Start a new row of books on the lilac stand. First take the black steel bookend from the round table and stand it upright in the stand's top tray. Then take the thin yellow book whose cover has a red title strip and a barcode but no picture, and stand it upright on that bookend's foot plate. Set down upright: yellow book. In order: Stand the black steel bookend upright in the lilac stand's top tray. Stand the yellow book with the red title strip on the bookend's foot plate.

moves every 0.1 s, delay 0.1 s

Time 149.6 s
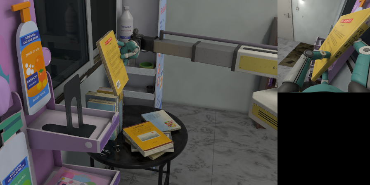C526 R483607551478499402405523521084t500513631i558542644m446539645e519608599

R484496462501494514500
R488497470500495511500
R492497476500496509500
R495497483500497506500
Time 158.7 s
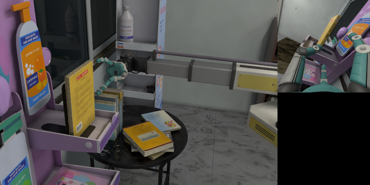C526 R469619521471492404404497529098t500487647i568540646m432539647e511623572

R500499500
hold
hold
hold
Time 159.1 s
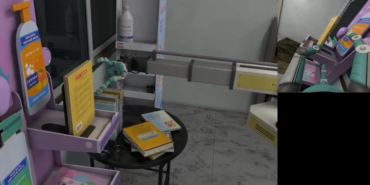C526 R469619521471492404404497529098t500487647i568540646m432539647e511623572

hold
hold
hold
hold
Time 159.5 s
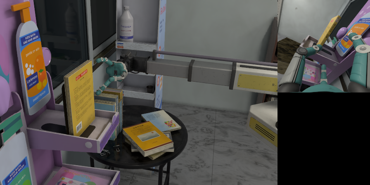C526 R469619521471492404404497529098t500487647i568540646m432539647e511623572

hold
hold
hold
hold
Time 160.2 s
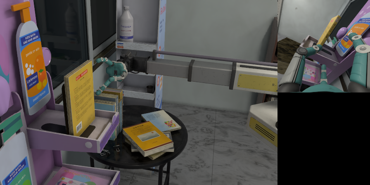C526 R469619521471492404404497529098t500487647i568540646m432539647e511623572

done
